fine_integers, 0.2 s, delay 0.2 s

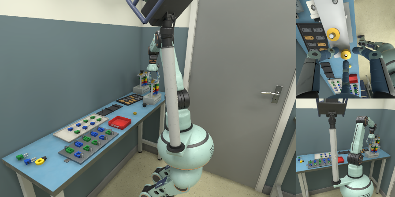R 310 -384 211, 0 0 -100, -76 66 0, 40, tips 0 -28 146, 24 15 146, -24 14 146. Base. Camera -291 897 597, 41 -84 -36, -89 -45 3
31000,-38405,21085,13031,-28555,12,4043,0,-2828,14612,2426,1476,14641,-2394,1446,14591,0,0,0

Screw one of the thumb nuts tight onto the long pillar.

30978,-38419,21094,21795,-22578,28,4146,0,-2835,14610,2468,1451,14640,-2437,1456,14588,0,-18,0
